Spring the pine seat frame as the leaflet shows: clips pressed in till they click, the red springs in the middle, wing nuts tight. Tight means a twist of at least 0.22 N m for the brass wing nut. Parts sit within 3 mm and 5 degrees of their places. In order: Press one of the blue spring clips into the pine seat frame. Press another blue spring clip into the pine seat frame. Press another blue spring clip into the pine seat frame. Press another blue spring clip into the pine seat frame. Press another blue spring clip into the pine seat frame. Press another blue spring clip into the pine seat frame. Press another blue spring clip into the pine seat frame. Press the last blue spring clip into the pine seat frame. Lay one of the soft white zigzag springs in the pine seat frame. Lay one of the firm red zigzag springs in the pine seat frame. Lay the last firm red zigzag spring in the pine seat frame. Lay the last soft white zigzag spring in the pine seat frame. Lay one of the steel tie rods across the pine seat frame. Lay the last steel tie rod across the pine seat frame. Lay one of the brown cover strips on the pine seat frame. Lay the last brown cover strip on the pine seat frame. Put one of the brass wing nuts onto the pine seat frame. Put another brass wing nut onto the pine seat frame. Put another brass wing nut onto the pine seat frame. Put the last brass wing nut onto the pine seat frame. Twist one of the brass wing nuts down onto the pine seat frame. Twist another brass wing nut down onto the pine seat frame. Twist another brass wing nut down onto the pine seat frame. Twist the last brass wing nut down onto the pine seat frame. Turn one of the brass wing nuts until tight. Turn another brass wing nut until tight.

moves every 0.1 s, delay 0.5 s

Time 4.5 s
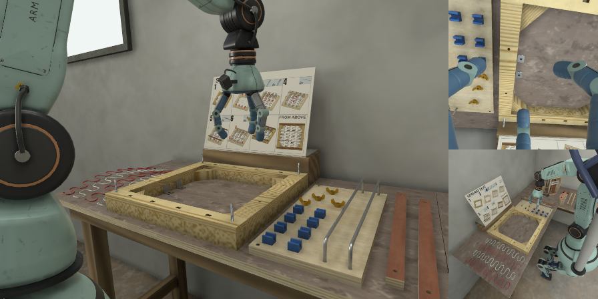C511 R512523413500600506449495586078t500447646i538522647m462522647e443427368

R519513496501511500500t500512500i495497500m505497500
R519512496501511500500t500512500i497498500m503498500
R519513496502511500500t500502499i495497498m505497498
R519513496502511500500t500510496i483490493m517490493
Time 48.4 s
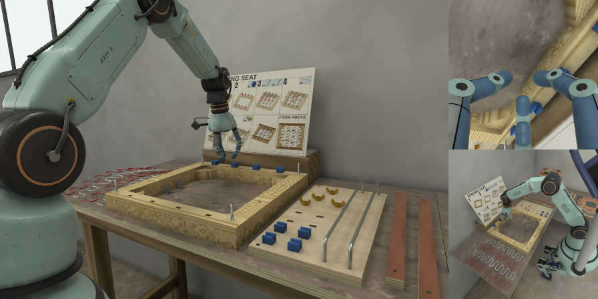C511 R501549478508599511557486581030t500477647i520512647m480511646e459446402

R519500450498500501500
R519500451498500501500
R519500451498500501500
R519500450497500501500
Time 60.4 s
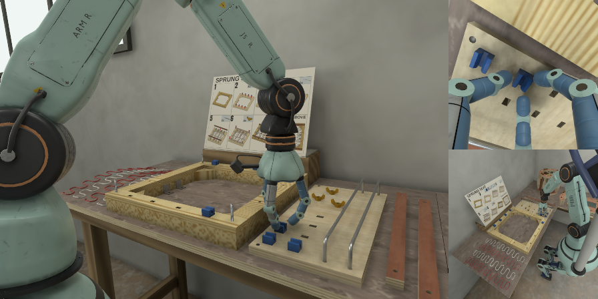C511 R526566390500600500557500582031t500476647i520511647m480512647e471439376

hold
Rt500504498i494496497m506496497
Rt500509495i488493493m512493493
Rt500510494i487492492m513492492
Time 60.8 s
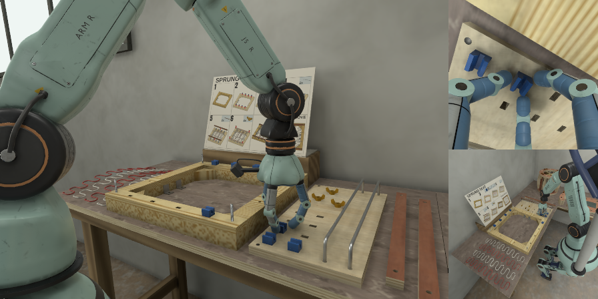C511 R526567390500600500557500582030t500477647i519511647m480511647e471439377

Rt500509496i488494494m512494494
Rt500512494i484492491m516492491
Rt500513494i482491490m518491490
R500499500
R500490500t500513494
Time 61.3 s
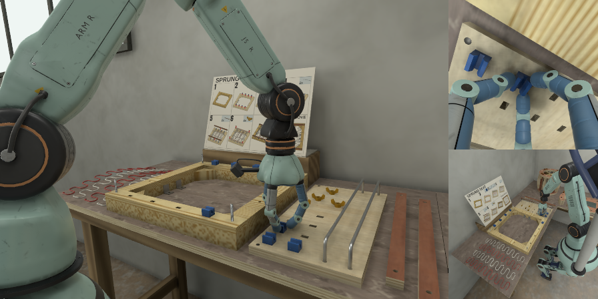C511 R526567390500600500557500582021t500482646i516509646m484509646e471439377

R500479500
R498467500
R495460501
R482463506500500500500
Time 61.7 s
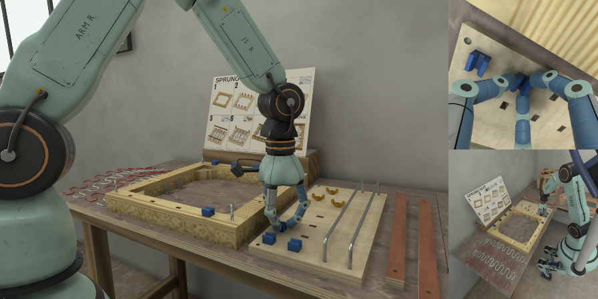C511 R526567390500600500557500582020t500483645i515508646m484509646e471439377

R468473510
R458485514
R454495515
R452499516
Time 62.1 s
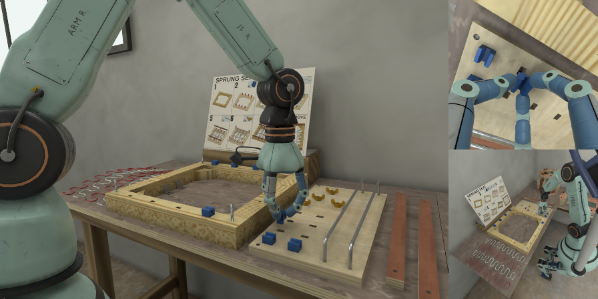C511 R526556390500600500557500582019t500483645i515508646m484509646e462434373

R451500516i481491490m519491490
R452500515
R452501515
R452502516
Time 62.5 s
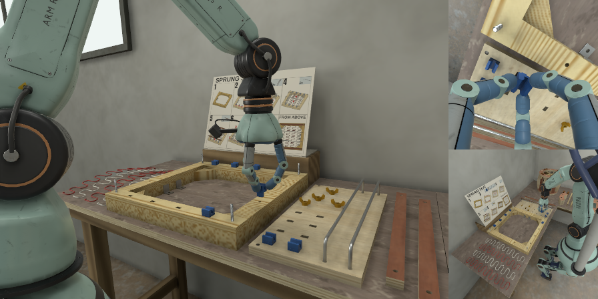C511 R511546395501600500557500582019t500483645i515508646m484509646e447428369

R453504516
R462511513
R474518509
R486520505
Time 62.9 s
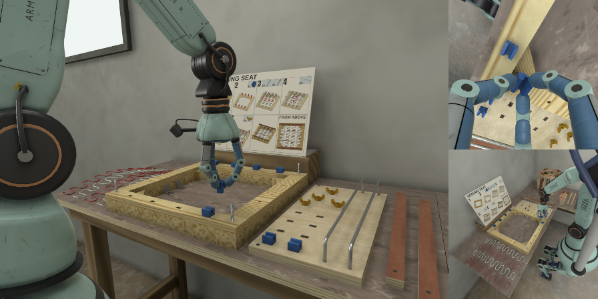C511 R490546402501600500557500582019t500483645i515508646m484509646e436425363

R495518502t500512495i481492489m519492490
R499511500
hold
hold
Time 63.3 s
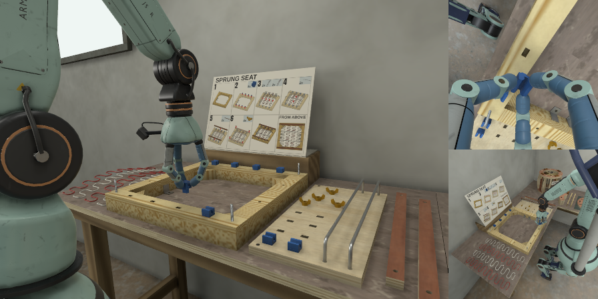C511 R472550408501600499557500582019t500483645i515508646m484509646e435424361

hold
R500501499501501500500t500510495i482493490m518493491
R500503499502501499500
R500504499t500509495i483493491m517493491
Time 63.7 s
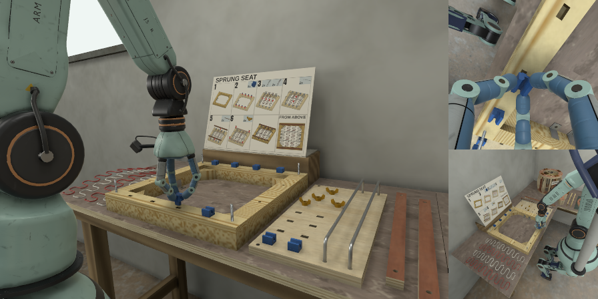C511 R469556409500600500557500582019t500484646i515509646m484509646e437425365

R500503500m517493491
R500503500m518493491
R500503500t500511495i481492489m519492489
R500502500i480492489m520492489
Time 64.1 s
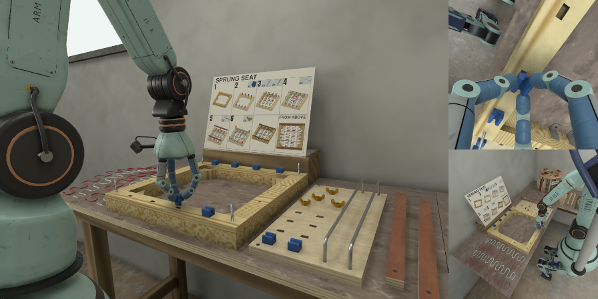C511 R469556408500600501558499582019t500484646i515509646m484509646e437425364

hold
hold
R500504500t500514493i477490486m524490486
R500507500t500522487i468484476m533484476
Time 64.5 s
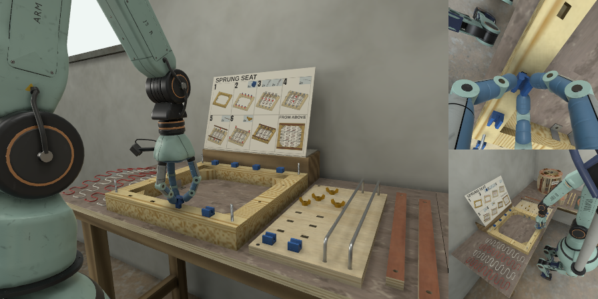C511 R469558408501600502558498582020t500483645i515509646m484509646e438425365

R500506500t500523486i466484474m534483474
R500505500
R500506499i466484474
R500508500t500520488m534485475
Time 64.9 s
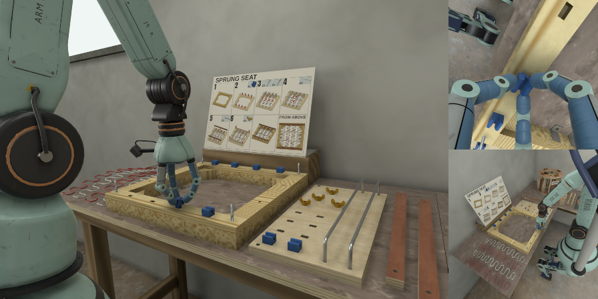C511 R469559408501600502558498582019t500484645i515509646m484509646e438426366

R500509500t500518490m534486475
R500510500t500520488i469484476m531484477
hold
R501508502
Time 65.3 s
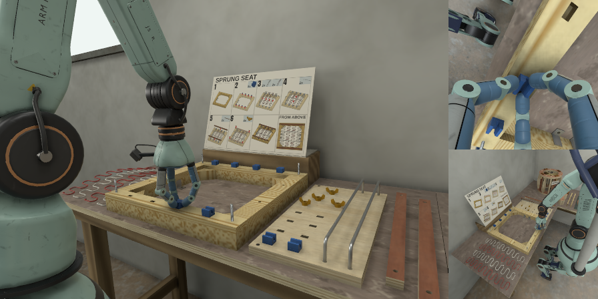C511 R469561408501600502558498582015t500487643i515507645m485507645e440426368

hold
hold
R502507502t500509495i483493491m517493491
R502506502t500501500i499500500m501500500
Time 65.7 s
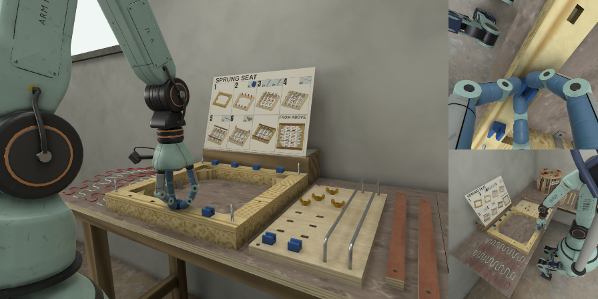C511 R469562407501600502558498582012t500490642i515504644m485504644e440426368

R501505502t500498500i502501500m498501500
R501503502t500496500i503502500m497503500
R501501501t500493501i506506501m495505501
R501498501t500489503i507509503m494508503
R501496500t500489504i508510504m493509504
R500495500t500493503i504506502m496506502
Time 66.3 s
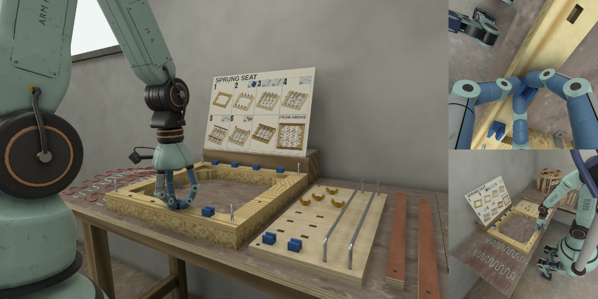C511 R469562408501600502558498582015t500487642i516503644m484504644e440426368

Ri501502501m499502501
R500499500
Ri499500500m501500500
hold
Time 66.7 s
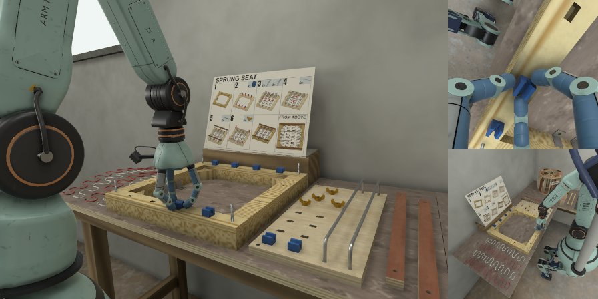C511 R469561408501600502558498582033t500477645i522511646m478511646e440426368

R500498500
R500489500
R502480498
R514476491499500500500
R527479484
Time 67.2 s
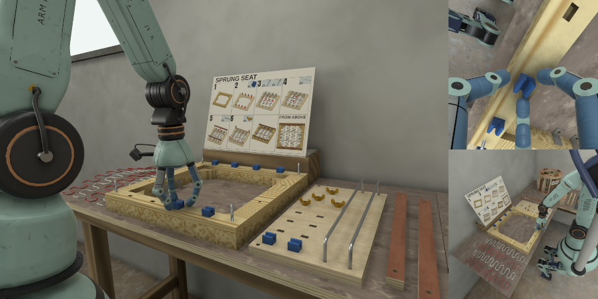C511 R469560408501600502558498582038t500474646i523513647m477513647e439426367

R538488477
R544496473
R546500472t500507498i490494496m510495496
R546501472t500503500i497498500m503498500
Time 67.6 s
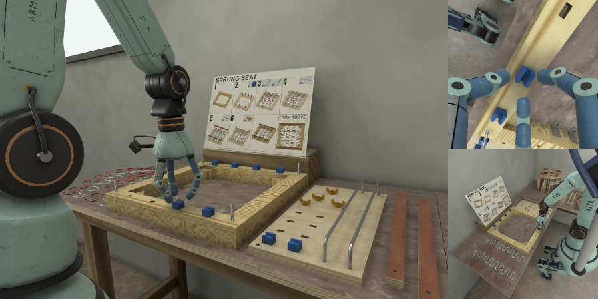C511 R471552406501600501557498582037t500474646i523513647m477513647e435424361

R546501471t500509497i487493495m513493495
R546501471t500498501i502501501m498501501
R546501472t500498501i503502501m497502501
R547501472499500500500
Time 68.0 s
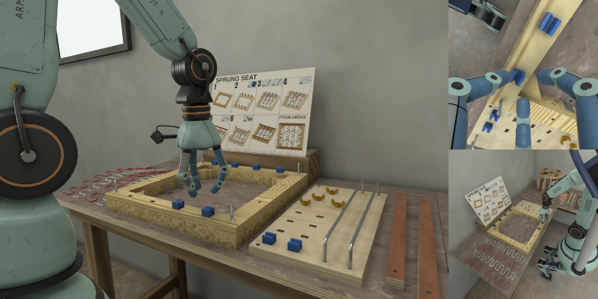C511 R489549395500600502557499582035t500475646i522513646m478513646e436425364

R545503472
R543508473
R531519480
R519529489499500499500
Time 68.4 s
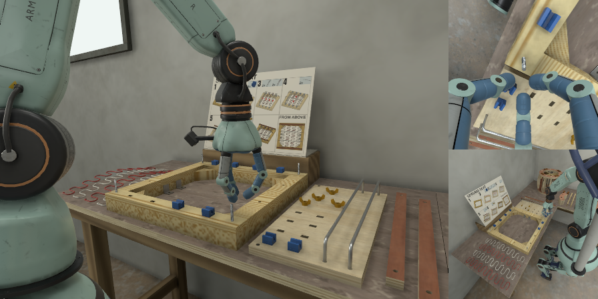C511 R509549383500600502557499582025t500478646i517510645m483510645e447427368

R508528496
R502521499
R500511500
R500504500
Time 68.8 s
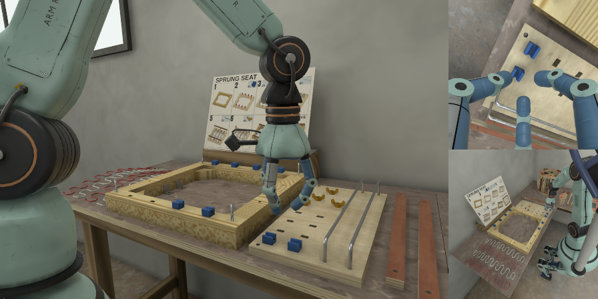C511 R527553372499600501557499582031t500477646i520512646m480512646e462432368

hold
hold
R500506500499499500500
R500511501
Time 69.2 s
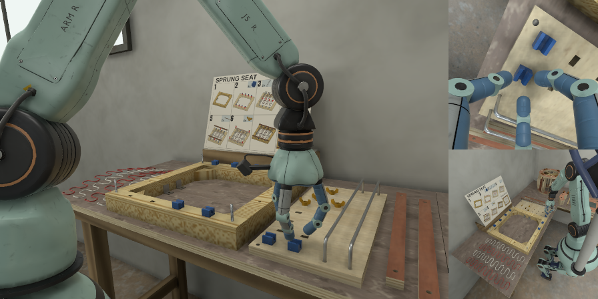C511 R529562371500600501557500582031t500477646i520512646m480512646e470436369

R501512501
R501510501
R500506501
hold
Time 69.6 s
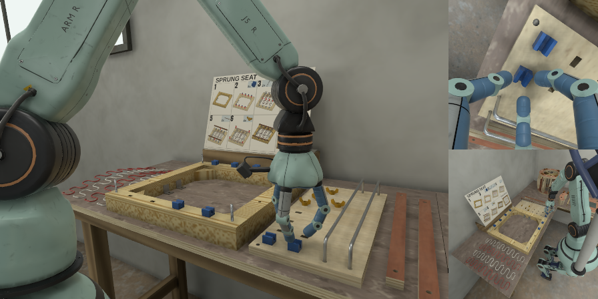C511 R529563371500600500557500582031t500477646i520512646m480512646e470436369

hold
Rt500504500i497498500m503498500
hold
Rt500504500
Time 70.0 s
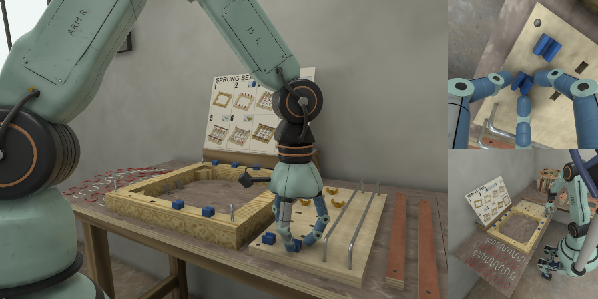C511 R529568371500600500557500582031t500477646i520512646m480512646e473438370

Rt500501500
Rt500505498i494496497m506496497
Rt500510495i487492493m513492493
Rt500514493i482490490m518490490
hold
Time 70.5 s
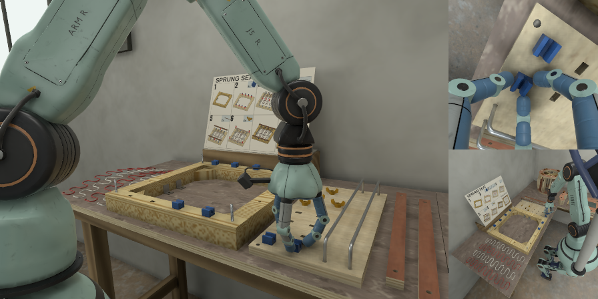C511 R529568371500600500557500582025t500480646i518510646m482511646e473438370

hold
R500489500
R500476500t500511495
R497463501
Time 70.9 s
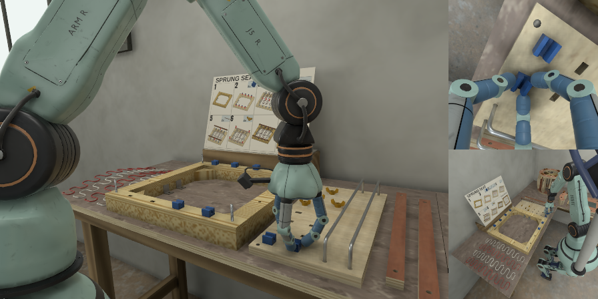C511 R529567371500600500557500582021t500482645i516509645m484509645e473438370

R493456505
R479464514
R465477522
R457489527
